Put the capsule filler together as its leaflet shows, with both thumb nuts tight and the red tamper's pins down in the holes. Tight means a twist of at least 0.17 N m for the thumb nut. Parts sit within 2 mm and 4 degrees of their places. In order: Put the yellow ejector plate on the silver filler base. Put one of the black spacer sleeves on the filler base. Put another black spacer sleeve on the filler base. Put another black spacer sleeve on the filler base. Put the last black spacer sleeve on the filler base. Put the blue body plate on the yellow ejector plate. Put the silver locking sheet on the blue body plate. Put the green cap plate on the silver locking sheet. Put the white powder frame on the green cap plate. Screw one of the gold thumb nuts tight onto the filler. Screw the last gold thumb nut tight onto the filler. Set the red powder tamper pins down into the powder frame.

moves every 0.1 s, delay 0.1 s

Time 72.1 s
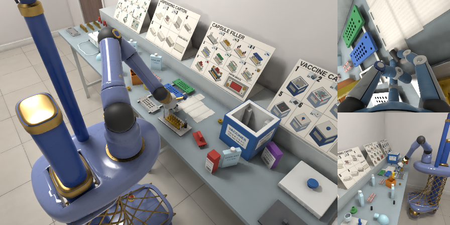C544 R509722492529580552461560430022t500528603i516508649m490504647e440608469

Rm493509499
Rm494510499
Rm497506499
Ri496500500m501501501
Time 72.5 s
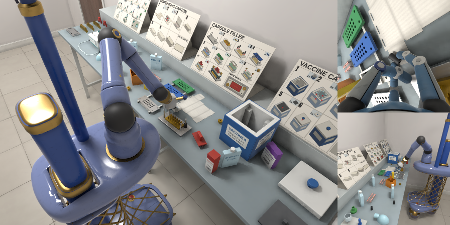C544 R509722493529580552461560430027t500528603i512508648m483513645e440608469

Ri495499500m505495502
Ri494498500m507491501
Rm506490501
Rm508491500
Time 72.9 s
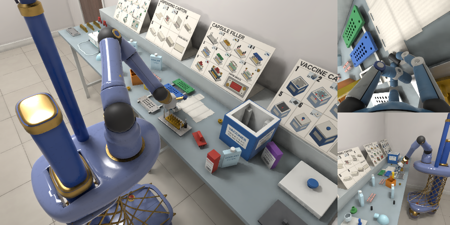C544 R509722492529580552461560430023t500528603i511507649m483508648e440608469

Rm512493497
R500497500m515498494
R500493500m512507495
R500493500m506516497
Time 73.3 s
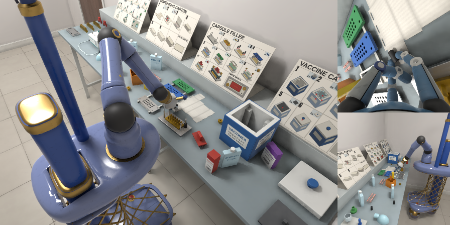C544 R509721493529580552461560430021t500528603i513508651m488501648e440606469

R500496500m500520499
hold
Rm499493499
Rm502480498
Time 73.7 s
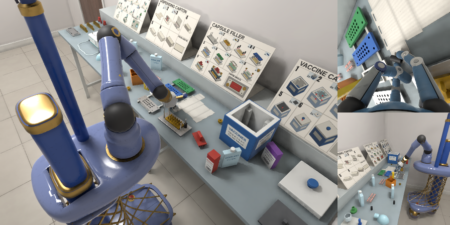C544 R509720493529580552461560430027t500528603i510507650m486521647e440605468

Rm505481497
Ri498500500m507494498
R502499500i497500499m505494497
R504499500
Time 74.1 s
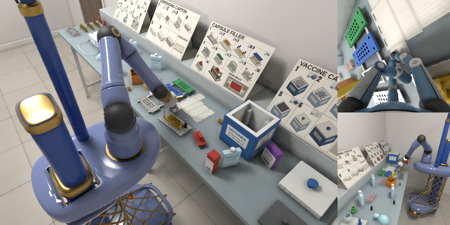C544 R509720493529580552461560430016t500528603i507507649m490503645e441605468

R508500500
R512500500t500500499
R516500503t500500498
R518499506500500499500
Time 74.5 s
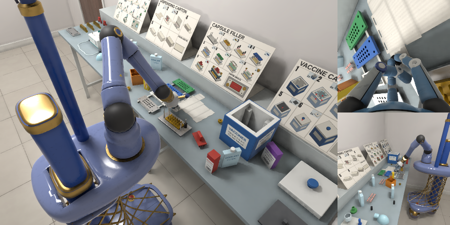C544 R513720493529580552460560430015t500528602i505507648m490499644e445606469

R516499508
R514499509t500500501
R510499507
R506499504
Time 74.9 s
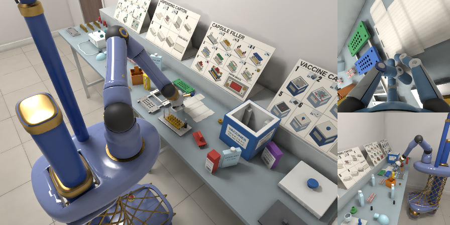C544 R519720496530580552461560430015t500528601i505507648m491498644e449606470

hold
hold
hold
Rt500500499
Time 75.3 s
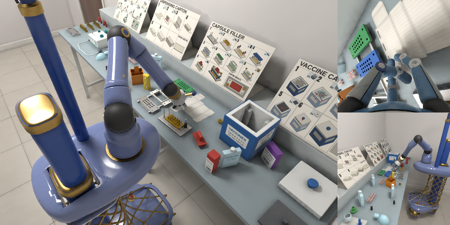C544 R520720497530580552461560430015t500528602i505507648m491498644e450606470

Ri510502500m496499501
Rt500500499i511502500m489510502
Ri511503500m490512503
Ri510505499m492513502
Rt500500501
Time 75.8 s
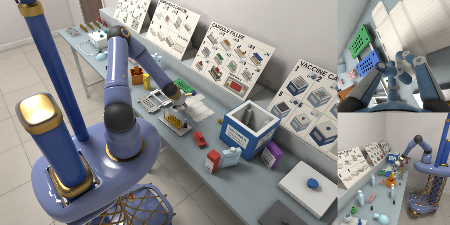C544 R520720497530580552461560430027t500528601i515509648m482507646e450606470

hold
Rt500500501
hold
hold
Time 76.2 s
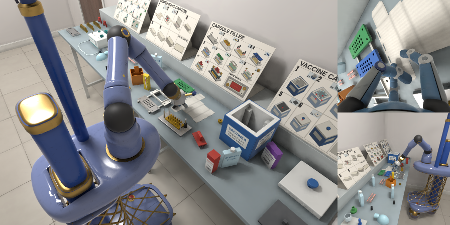C544 R520720497530580552461560430035t500528602i521512647m479512647e450606470

hold
R499498500
R496495499
R487494498497502502500
R479494496495504504500
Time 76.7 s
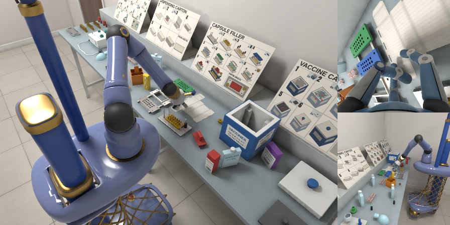C544 R518718497529581551459558430035t500528602i521512647m479512647e448603468

R479496496494504504500
R482498497493504504500
R490499499
R497500500498501501500
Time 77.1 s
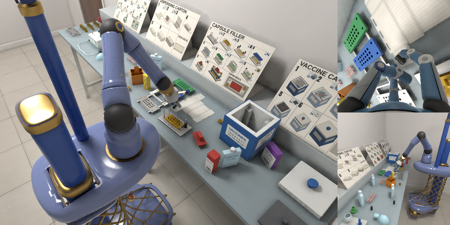C544 R510717495528586542453551428035t500528602i521512647m479512647e446596463

hold
hold
hold
R500504499
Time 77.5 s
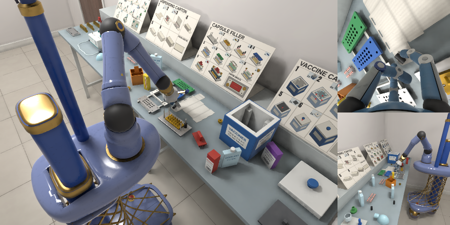C544 R510718495528587542452550427035t500528602i521512647m479512647e446596463

R500507498501501500500
R500508499
R500506500500500500500
R501505499
